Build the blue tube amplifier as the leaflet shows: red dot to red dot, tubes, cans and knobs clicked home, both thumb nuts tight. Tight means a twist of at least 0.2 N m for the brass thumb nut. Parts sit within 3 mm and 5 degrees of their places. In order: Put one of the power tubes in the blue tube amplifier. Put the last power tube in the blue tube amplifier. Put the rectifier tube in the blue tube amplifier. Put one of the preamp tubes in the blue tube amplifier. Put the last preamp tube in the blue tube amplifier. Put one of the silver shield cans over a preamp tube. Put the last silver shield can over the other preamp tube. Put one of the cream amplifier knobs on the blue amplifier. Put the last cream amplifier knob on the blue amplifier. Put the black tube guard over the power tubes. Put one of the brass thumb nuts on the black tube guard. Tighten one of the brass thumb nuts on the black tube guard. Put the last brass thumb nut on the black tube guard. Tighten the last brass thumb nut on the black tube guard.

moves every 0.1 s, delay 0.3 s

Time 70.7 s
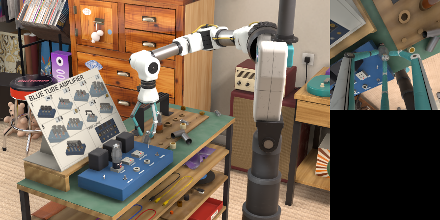C521 R486722756500600500600500499034t500471700i517510699m483510699e551635813

hold
hold
Ri499499500
R501499498i499498501
Ri498498501
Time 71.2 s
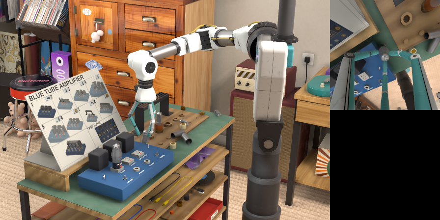C521 R484722756500600500600500498034t500471700i518511699m483510699e550635812

Ri497498500
hold
Ri496498498
R501500498i497499498
Ri498500498
Ri500501498
Ri501501499
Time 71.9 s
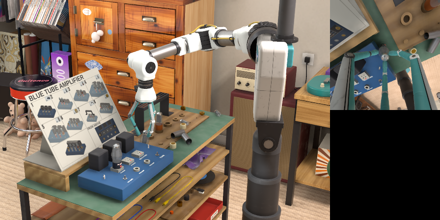C521 R484722756500600501600500498033t500471700i517510700m483510699e550635812

Ri502500500
Ri502499502
Ri501499502
Ri499500501
hold
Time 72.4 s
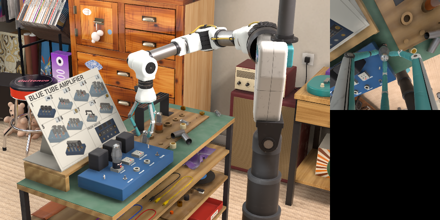C521 R484722755500600500600500499033t500471700i517511698m483510699e550635812

hold
hold
Rt500503500i506503500m494504501
hold
Rm495503500
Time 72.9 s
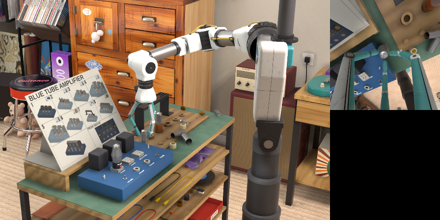C521 R484722755500600500600500498034t500471700i517510700m483510699e550635812

hold
hold
hold
hold
hold
hold
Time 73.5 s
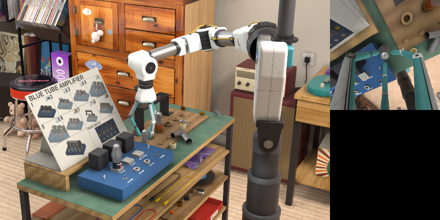C521 R484722755500600500600500498040t500474700i523513700m477513699e550635812

R499498500500509500500
R498498501500518500500
R497497502500530500500
R496497503500536501500
R496497503500535501500e503499502
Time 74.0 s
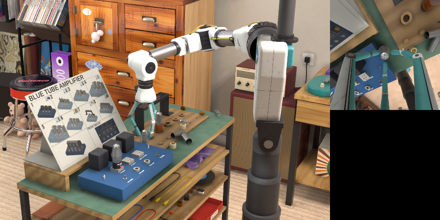C521 R484722756500600500600500491041t500474700i523513700m477513699e550635812

R497497502500529501500e503499502
R499498501500519500500
hold
hold
hold
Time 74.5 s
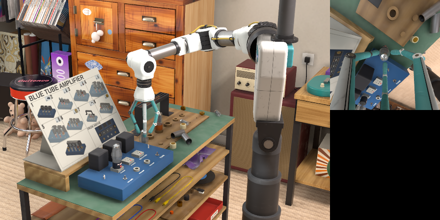C521 R482721757500600500587500451041t500474700i523513700m477513699e550635812

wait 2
Rt500506500i495497500m504498500
hold
Rt500506500i495497500m504498500
Rt500506500i495497500m504498500
Rt500506500i495497500m504498500
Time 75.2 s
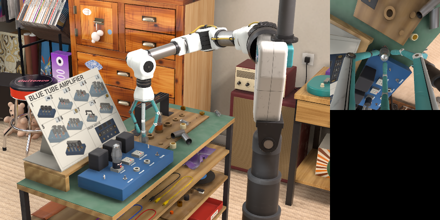C521 R482721757500600500586500448035t500477700i521512700m479512699e550635812

Rt500501500i495497500m500499500
Rt500508497i490494496m509494497
Rt500515494i481489492m519489493
Rt500516494
Rm519489493
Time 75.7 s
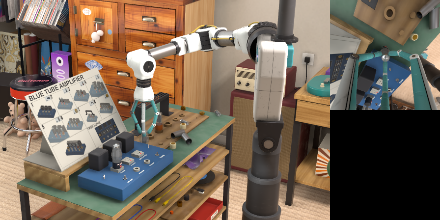C521 R482721757500600500586500448027t500481700i516510700m481511700e550635812

Rt500513496
Rm519488493
hold
hold
Rt500493500i507504500m493504500
Rt500494499
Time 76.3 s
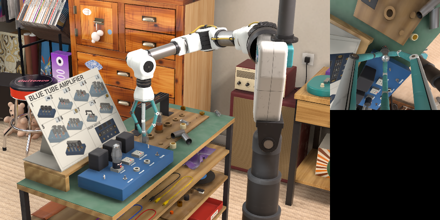C521 R482721757500600500586500448024t500484699i515509699m482511699e550635812

Rt500495498i506504499
Rt500493500i505503500m496503500
Rt500495501i502501500m501500500
hold
hold
Rm501499500
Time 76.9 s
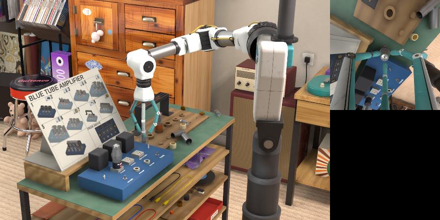C521 R482721757500600500586500448041t500475698i522514699m475515699e550635812

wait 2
R500498499500508500500
R500498499500516500500
R500498499500521500500
R500499498500521500500
R500499498500515500500
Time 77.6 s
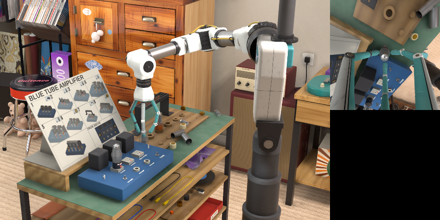C521 R482721757500600500584500445041t500473699i523514699m477513699e550635812

hold
hold
hold
hold
Rt500501500i499499500m502499500
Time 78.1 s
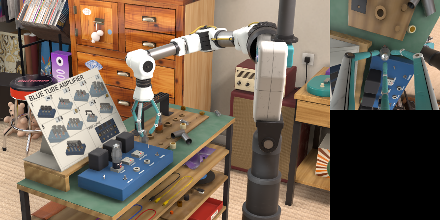C521 R482721757500600500570500428041t500473699i523514699m477513699e550636812

Rt500503500i497498500m504498500
Rm504498500
Rt500503500i497498500m504498500
Rt500503500i497498500m504498500
Rt500503500i497498500m503498500
Rt500503501i497498501m503498501
Rt500503500i497498500m503498500
